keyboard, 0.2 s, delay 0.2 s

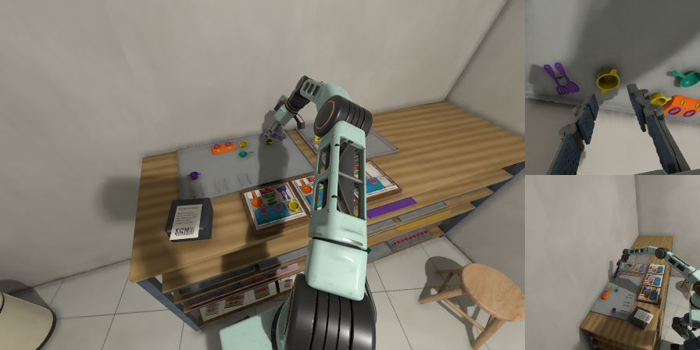R 32 542 816, -45 85 27, -51 0 -86, 47. Base. Camera 603, 0 70 71, 100 0 0

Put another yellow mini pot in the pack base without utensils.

> a1 f12 w1
